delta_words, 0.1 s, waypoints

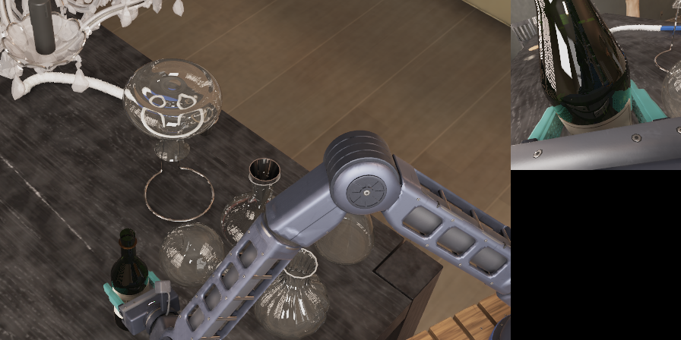R -145 1507 983, -57 21 79, 81 0 58, 74. Camera 1633, 6 75 65, 100 -8 0

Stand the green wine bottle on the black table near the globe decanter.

R down 1 tipnear 1 open 36
